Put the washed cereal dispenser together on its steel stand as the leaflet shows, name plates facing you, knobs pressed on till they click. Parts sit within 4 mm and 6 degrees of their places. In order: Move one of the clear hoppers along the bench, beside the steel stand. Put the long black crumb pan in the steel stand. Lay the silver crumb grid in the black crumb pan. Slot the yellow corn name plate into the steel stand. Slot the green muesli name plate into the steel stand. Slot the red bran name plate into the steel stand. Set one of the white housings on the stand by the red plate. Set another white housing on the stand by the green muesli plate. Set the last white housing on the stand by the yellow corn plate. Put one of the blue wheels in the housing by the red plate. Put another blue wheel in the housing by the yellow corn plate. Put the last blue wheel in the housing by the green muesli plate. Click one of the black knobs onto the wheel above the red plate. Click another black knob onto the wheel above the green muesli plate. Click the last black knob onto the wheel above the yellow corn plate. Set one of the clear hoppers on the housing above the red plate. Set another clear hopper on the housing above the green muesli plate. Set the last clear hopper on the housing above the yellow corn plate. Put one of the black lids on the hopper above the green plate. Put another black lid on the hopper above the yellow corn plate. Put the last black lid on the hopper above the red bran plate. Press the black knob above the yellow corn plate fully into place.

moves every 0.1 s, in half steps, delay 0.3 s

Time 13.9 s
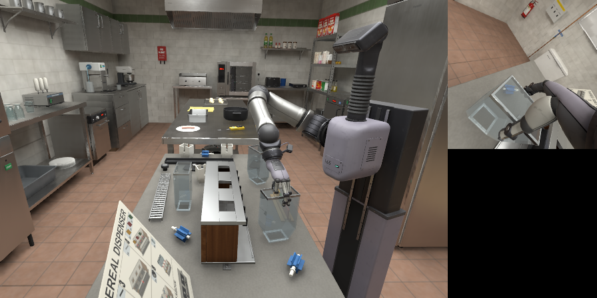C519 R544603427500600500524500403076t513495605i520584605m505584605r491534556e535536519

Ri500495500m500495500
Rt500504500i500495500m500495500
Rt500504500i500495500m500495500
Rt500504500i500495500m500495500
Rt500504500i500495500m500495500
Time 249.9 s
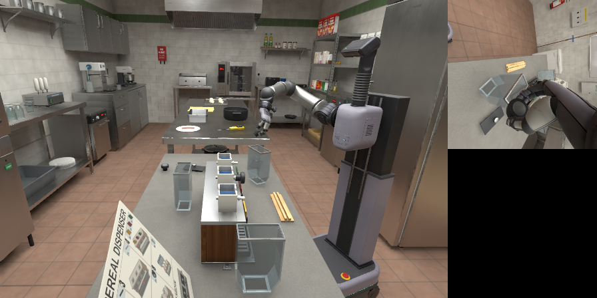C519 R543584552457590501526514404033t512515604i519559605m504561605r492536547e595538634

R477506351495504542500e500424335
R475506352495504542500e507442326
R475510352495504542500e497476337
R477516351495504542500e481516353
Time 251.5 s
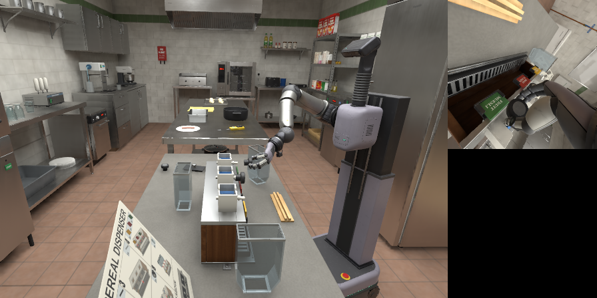C519 R526600486408539504504518402033t512515604i519559605m504561605r492536547e582538569

hold
hold
hold
R493500500500498504500
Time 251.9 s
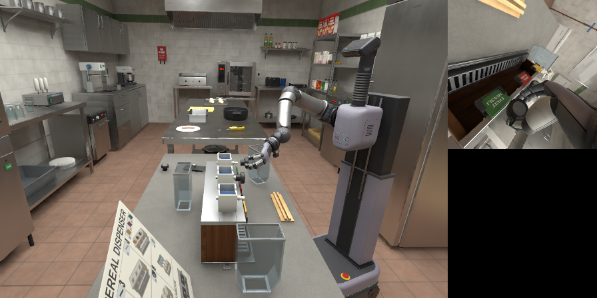C519 R523600486408539503504517402033t512515604i519559605m504561605r492536547e582540569

R485502497501498506500
R480502498501498506500
R480500498
R481498500
R481498500
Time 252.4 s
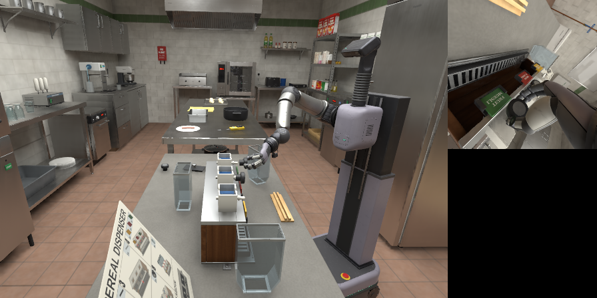C519 R521600486407537503504517402033t512515604i519559605m504561605r492536547e581541569

hold
hold
hold
hold
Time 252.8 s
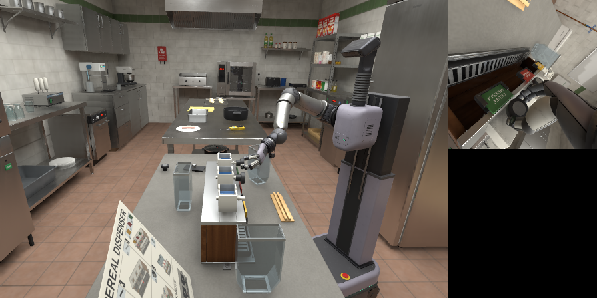C519 R518600486407536503504518402033t512515604i519559605m504561605r492536547e581542568

R496498500500500504500
R488498500499500505500
R484498500499500505500
R484498500
R487498498499500503500
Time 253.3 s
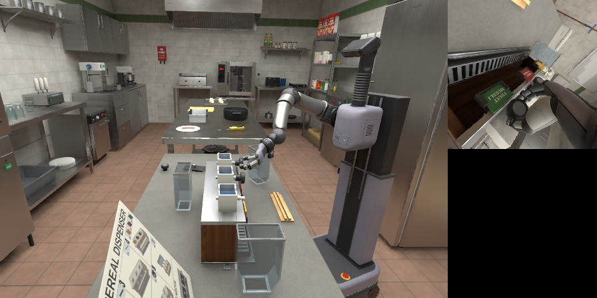C519 R517600486407535503504518402033t512515604i519559605m504561605r492536547e581543568

R488498500
hold
hold
R498502501
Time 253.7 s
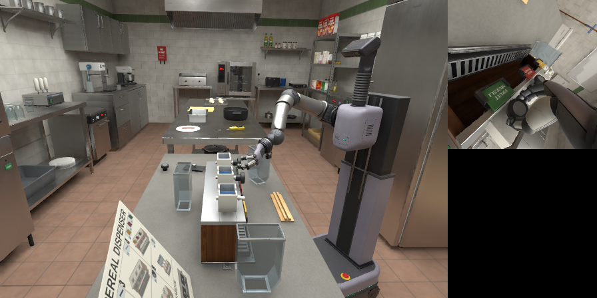C519 R515600486406533502504517402033t512515604i519559605m504561605r492536547e580544568

R507502500
R513502502
R517500502
R517498502
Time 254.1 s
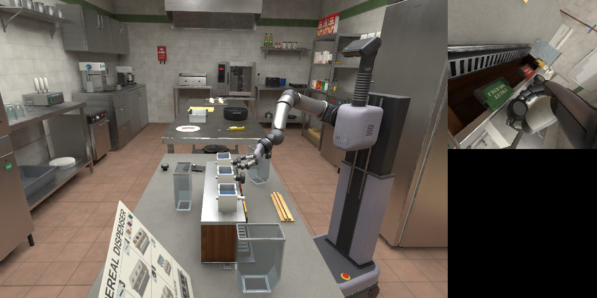C519 R515600486406533502504517402033t512515604i519559605m504561605r492536547e580544568

hold
Rt503535488m500480492
hold
hold
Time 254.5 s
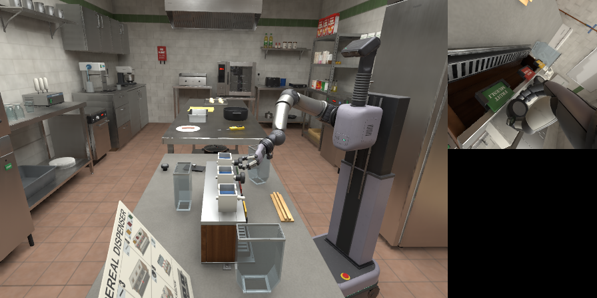C519 R516600486406533502504517402033t512515604i519559605m504561605r492536547e580544569

R496496498
R489496497
R487498498
hold
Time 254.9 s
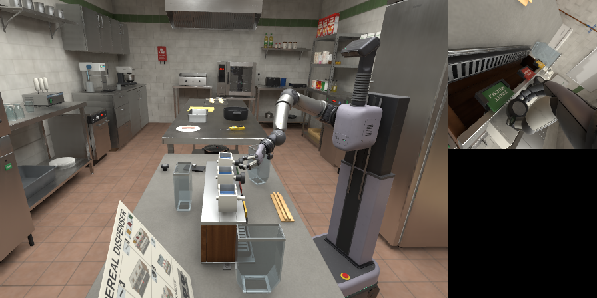C519 R517600486406533502504517402033t512515604i519559605m504561605r492536547e580543569

hold
hold
Rt502527493i499488497m500485495
Rt501510499i500496500m500495499
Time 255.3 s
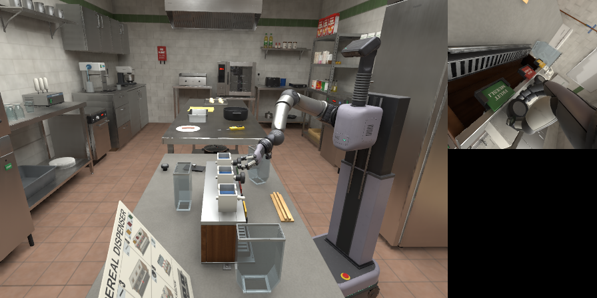C519 R515600486406533502504517402033t512515604i519559605m504561605r492536547e580544568

Rt500499500i500501500m500501500
Rt500498500i500502500m500502500
Rt500498500i499503500m500503500
Rt500497500i499504500m500504500
Rt500491500i500512500m500511500r500499504
Rt500493500i500510500m500508500
Rt500496500i501506500m501505500r500500505
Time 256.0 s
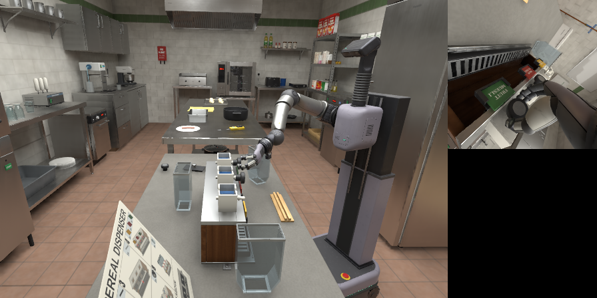C519 R515600486406533502504517402039t512511605i520562605m504564605r492536547e580544568

Rt501500500r500499505
hold
Rr500499503
hold
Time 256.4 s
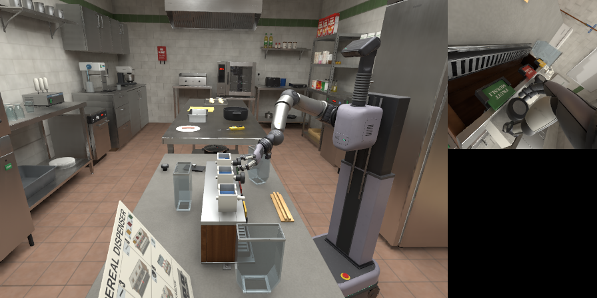C519 R515600486406533502504517402056t512504605i520573606m505573605r492535551e580544568

hold
R521496499
R538488501500502500500
R547458500499512494500
R542422501499524487500
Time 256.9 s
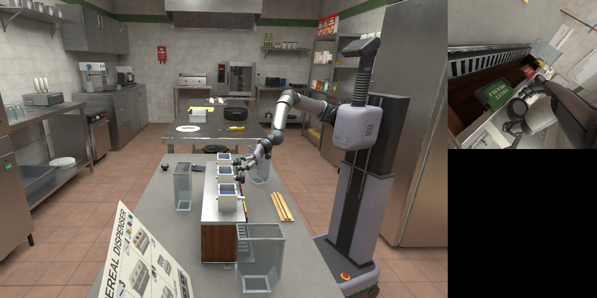C519 R515600486406533502504517402055t513505605i520573606m505573605r492534555e580544568

R528390509498536480500e547420486
R514376527497542476500
R499388566494548474500
R489412604492550470500
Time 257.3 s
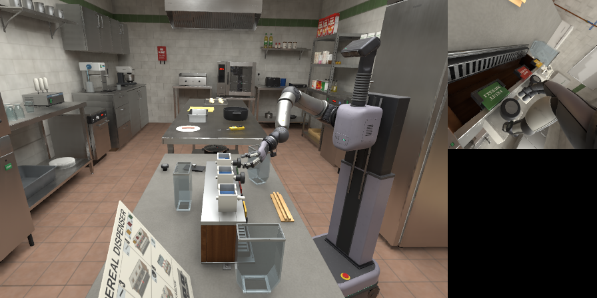C519 R520595486407535507499517401055t513505605i520573606m505573605r492534556e583539568

R481444637489554469500e506456578
R477468658486556469500e498468592
R475484666483558471500e495480598
R475492670481558472500e497486602
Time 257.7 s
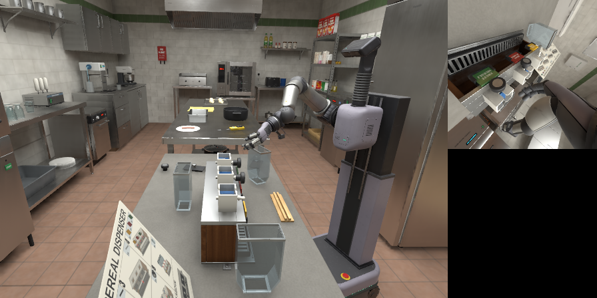C519 R521578495416548527478516404055t513505605i520573606m505573605r492534556e589527570

R473494671480558474500e500494602
R474494673479558475500e503500603
R474496673477558477500e506504601
R474498673473558479500e509510602
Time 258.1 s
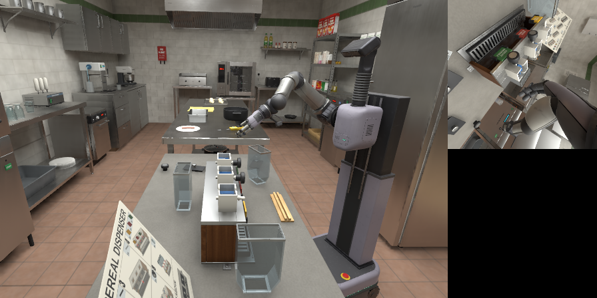C519 R518575517434561543455514412055t513505605i520573606m505573605r492534556e588523585

R474496673473558481500e512514600
R474496673472558484500e514522599
R474498676471558487500e516526595
R474498676471558489500e518530589
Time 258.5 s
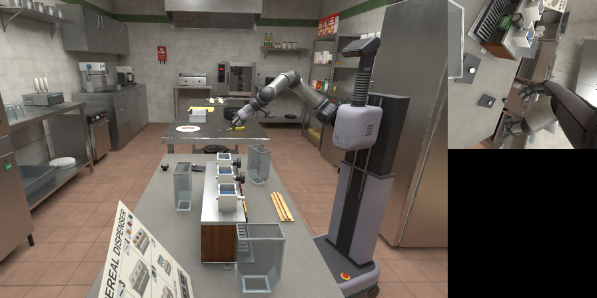C519 R514575548461576552429511430055t513505605i520573606m505573605r492534556e589523602

R475508675469558491500e519536587
R476516672468558493500e517542580
R476532672467558496500e517550576
R477546669469558499500e516554570
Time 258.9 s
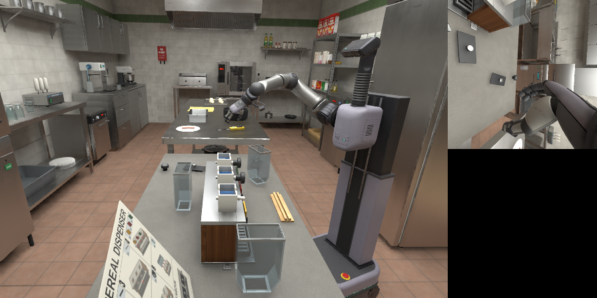C519 R510575576483586548411508454055t513505605i520573606m505573605r492534556e592526617

R478562664469558502500e514558564
R480572658470558504500e513560557
R482582655469558507500
R483588652470556508500
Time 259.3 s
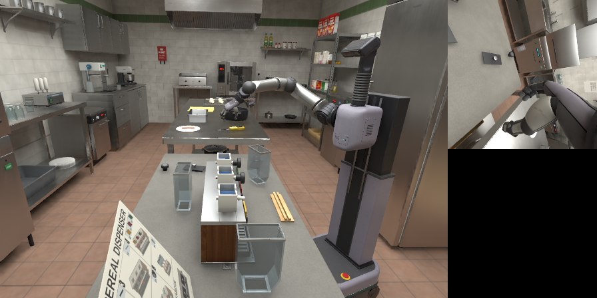C519 R507578599498593536402506479055t513505605i520573606m505573605r492534556e594534630

R482590647472554512500
R484586637473552514500
R489572616479544512500
R492554588486534511500
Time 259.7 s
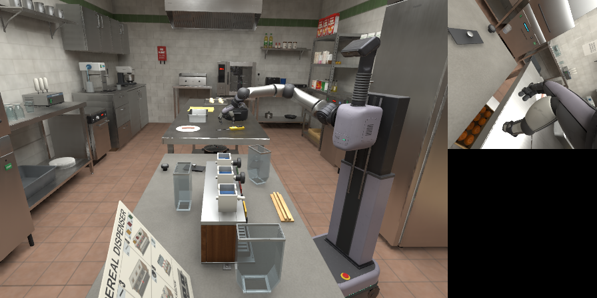C519 R503592627505599516401503514055t513505605i520573606m505573605r492534556e596543638

R496530556491522508500
hold
R501504509
hold
